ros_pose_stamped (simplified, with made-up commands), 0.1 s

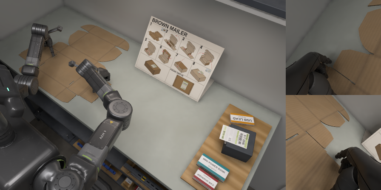R 525 177 865, -8 -2 -100, 98 18 -8, 72, tips 15 -12 123, 16 107 123, 6 43 74, -10 40 66, -22 39 60. L 542 611 864, -3 -7 -100, -47 -88 8, 72, tips 15 12 123, 16 -106 123, 6 -43 74, -10 -40 66, -21 -39 60. Base. Camera 10 -504 1832, 49 37 -79, 61 -79 1
right_pose: {position: {x: 0.5251, y: 0.1771, z: 0.8645}, orientation: {x: -0.638, y: -0.769, z: 0.033, w: 0.025}}
right_gripper: {position: 0.0724}
right_thumb: {thumb_x: 0.0151, thumb_y: -0.0123, thumb_z: 0.1230}
right_index: {index_x: 0.0155, index_y: 0.1068, index_z: 0.1233}
right_middle: {middle_x: 0.0060, middle_y: 0.0435, middle_z: 0.0743}
right_ring: {ring_x: -0.0098, ring_y: 0.0402, ring_z: 0.0663}
right_little: {little_x: -0.0215, little_y: 0.0386, little_z: 0.0599}
left_pose: {position: {x: 0.5424, y: 0.6112, z: 0.8644}, orientation: {x: 0.970, y: -0.241, z: -0.007, w: 0.039}}
left_gripper: {position: 0.0722}
left_thumb: {thumb_x: 0.0151, thumb_y: 0.0123, thumb_z: 0.1230}
left_index: {index_x: 0.0157, index_y: -0.1065, index_z: 0.1235}
left_middle: {middle_x: 0.0060, middle_y: -0.0434, middle_z: 0.0743}
left_ring: {ring_x: -0.0097, ring_y: -0.0404, ring_z: 0.0663}
left_little: {little_x: -0.0215, little_y: -0.0386, little_z: 0.0599}
base: {forward: 0.0000, left: 0.0000, turn_left: 0.000}

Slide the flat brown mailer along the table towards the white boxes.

right_pose: {position: {x: 0.5252, y: 0.1771, z: 0.8632}, orientation: {x: -0.639, y: -0.768, z: 0.035, w: 0.027}}
right_gripper: {position: 0.0714}
right_thumb: {thumb_x: 0.0149, thumb_y: -0.0120, thumb_z: 0.1231}
right_index: {index_x: 0.0155, index_y: 0.1061, index_z: 0.1239}
right_middle: {middle_x: 0.0060, middle_y: 0.0435, middle_z: 0.0742}
right_ring: {ring_x: -0.0098, ring_y: 0.0402, ring_z: 0.0662}
right_little: {little_x: -0.0213, little_y: 0.0386, little_z: 0.0599}
left_pose: {position: {x: 0.5424, y: 0.6110, z: 0.8622}, orientation: {x: 0.970, y: -0.240, z: -0.009, w: 0.042}}
left_gripper: {position: 0.0715}
left_thumb: {thumb_x: 0.0150, thumb_y: 0.0120, thumb_z: 0.1231}
left_index: {index_x: 0.0156, index_y: -0.1057, index_z: 0.1242}
left_middle: {middle_x: 0.0060, middle_y: -0.0434, middle_z: 0.0742}
left_ring: {ring_x: -0.0098, ring_y: -0.0404, ring_z: 0.0661}
left_little: {little_x: -0.0213, little_y: -0.0386, little_z: 0.0598}
base: {forward: 0.0001, left: -0.0001, turn_left: 0.000}
